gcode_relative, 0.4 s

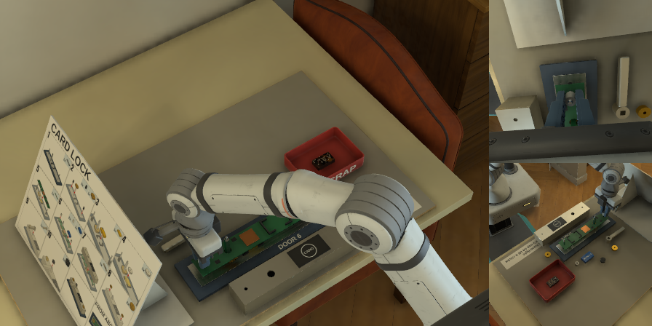R 532 328 864, 0 -1 -100, 99 11 0, 14. Camera -289 591 2261, 56 -25 -79, -45 -89 -3

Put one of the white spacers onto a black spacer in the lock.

G91 G1 X0.1 Y0.1 Z-12.1 A0.0 B0.0 C0.0 S9.1
